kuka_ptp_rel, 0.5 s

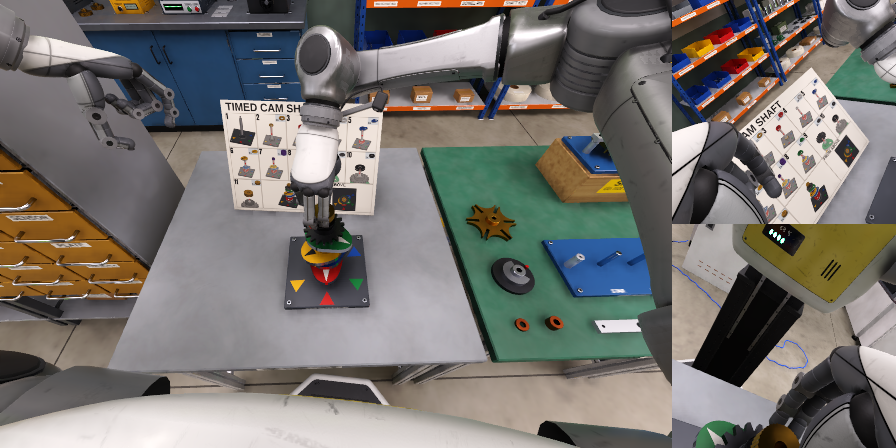R joints 99 29 -94 87 -39 80 72, 435 62 243, 0 0 -100, -99 14 0, 34, tips 14 25 134, 25 75 136, 7 75 135, -11 46 60. L joints 22 121 -9 133 127 -41 12, 460 334 368, -11 -20 -97, -89 46 0, 34, tips 14 -16 125, 16 -86 126, 7 -47 80, -11 -44 71. Torso joints 726. Base. Head 6 53. Camera 129 9 616, 59 6 -80, 10 -100 0

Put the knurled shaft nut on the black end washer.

R: PTP_REL {A1 -0.54, A2 1.71, A3 -0.26, A4 1.70, A5 0.58, A6 -3.98, A7 4.69}
R: GRIP(18.6)
R: SET_thumb({thumb_x 0.0, thumb_y 0.0, thumb_z -0.1})
L: PTP_REL {A1 -0.22, A2 -0.14, A3 0.33, A4 -0.01, A5 -0.20, A6 -0.13, A7 0.23}
L: GRIP(33.7)
